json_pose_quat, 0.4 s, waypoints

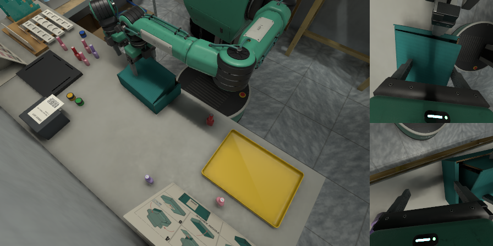R 500 -187 64, 1 28 -96, 1 96 28, 110. L 501 -51 100, 2 -1 -100, -100 2 -2, 91. Base. Camera 832 481 752, -33 -31 -89, -67 74 -1
{"right": {"position": [0.500, -0.187, 0.064], "rotation": [0.006, 0.008, 0.990, 0.139], "gripper": 0.110}, "left": {"position": [0.501, -0.051, 0.100], "rotation": [0.005, -0.699, 0.715, -0.009], "gripper": 0.091}, "base": [0.000, 0.000, 0.000]}

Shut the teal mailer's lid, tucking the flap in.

{"right": {"position": [0.500, -0.187, 0.058], "rotation": [0.005, 0.008, 0.992, 0.123]}, "left": {"position": [0.463, -0.049, 0.095], "rotation": [-0.002, -0.699, 0.715, 0.001], "gripper": 0.090}}
